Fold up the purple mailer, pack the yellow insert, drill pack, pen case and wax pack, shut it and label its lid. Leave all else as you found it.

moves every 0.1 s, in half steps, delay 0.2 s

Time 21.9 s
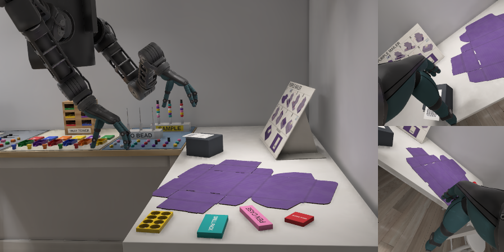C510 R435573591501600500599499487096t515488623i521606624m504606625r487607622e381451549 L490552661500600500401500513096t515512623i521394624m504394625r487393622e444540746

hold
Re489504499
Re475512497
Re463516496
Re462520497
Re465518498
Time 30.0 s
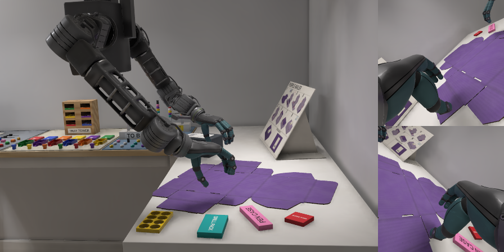C510 R519589537534592518584462538058t515510624i521583625m504584625r488585622e423490542 L526589641532590472432543560059t515490624i521416625m504416625r488415622e476551758

R517502476
hold
hold
hold
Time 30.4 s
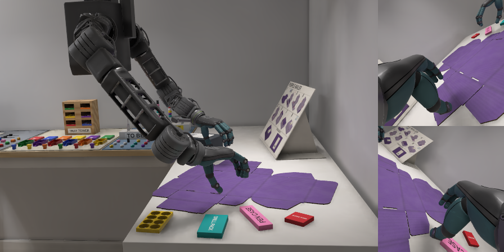C510 R526589530538590522578456544059t515510624i521583625m504584625r488585622e436498545 L526590640532590470434544561059t515490624i521416625m504416625r488415622e475551759

hold
R503510500 L500508500
R503522500 L497520500
R504536502 L497534500
R504540502 L497538500
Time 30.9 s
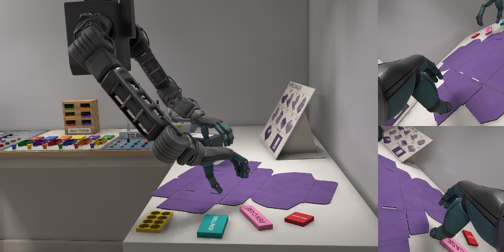C510 R526590530538590521579456543059t515510624i521583625m504584625r488585622e437499545 L526591640532590470434544561059t515490624i521416625m504416625r488415622e475551759

R504534502 L499532498
R503522500 L499520498
R502510499 L502510499
hold
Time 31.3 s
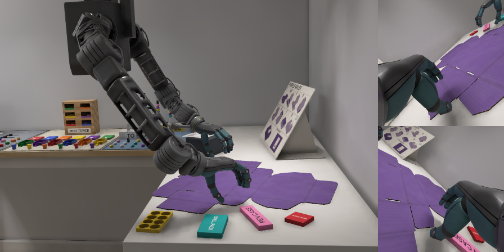C510 R527597531538590522579456543059t515510624i521583625m504584625r488585622e441504548 L525598640532590470434544561059t515490624i521416625m504416625r488415622e473553757

L500500500
hold
R499500498
hold
hold
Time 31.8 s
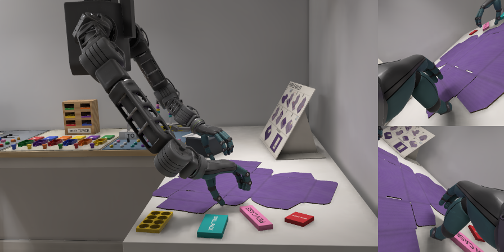C510 R527598530538590522579456543059t515510624i521583625m504584625r488585622e442506548 L525599640532590470434544561059t515490624i521416625m504416625r488415622e472553757

R500502500 L500504500
R500506500 L500506500
R500506500 L500508500
R500506500 L500508500
R500506500 L500508500
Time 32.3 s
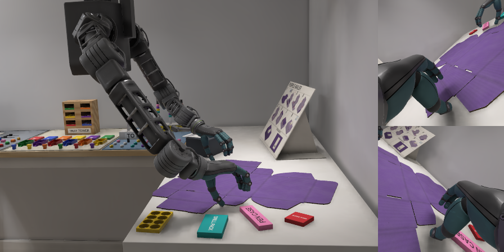C510 R527599530538590522579456543059t515510624i521583625m504584625r488585622e442506548 L525599640532590470434544561059t515490624i521416625m504416625r488415622e472553757

R501508502 L500508500
R501506502 L500508500
R500508503 L501510502
hold
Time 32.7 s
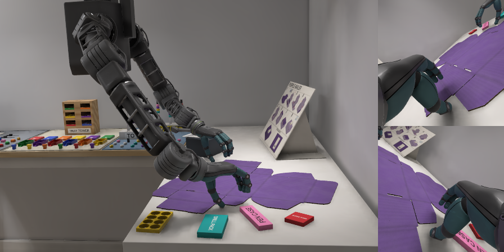C510 R527600530538590521579456543058t515510624i521583625m504584625r488585622e443507549 L525600640532590470434544561059t515490624i521416625m504416625r488415622e471553756

hold
Rt499498500 L500510503t502501501
hold
Rt499497500
R495506517499498498500t498497500 L492510493t502502500
R491506540499496498500 L480508478
R482506551502494499500 L460508476
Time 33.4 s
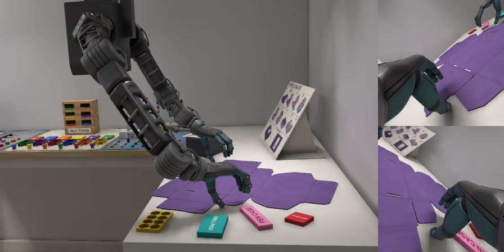C510 R527600530538590521579457543058t516511624i521583625m504584625r488585622e443507549 L525600640531590470434543562058t514489625i521416625m504416625r488415622e472553756

R471504541t503497501 L440506489t504504500
R464506526502496499500 L431506507
R464506519t504496500 L429508513t503505500
R467506516t505496500 L430508512500502500500t502506500
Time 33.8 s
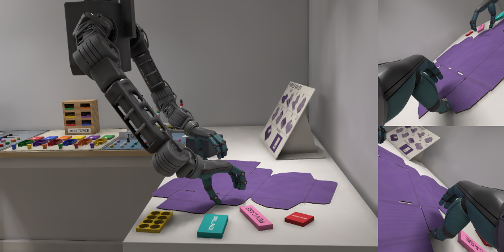C510 R524600537538590522578457546058t512511624i521583625m504584625r488585622e438504547 L518601636532590470434544562056t515488624i521416625m504416625r488415622e468556754

R468506518501498502500t505495500 L432508511
R470506517501496502500t506495500 L442508511t502507500
R476506514 L455510511t502508501
R483508511t506495500 L468510508
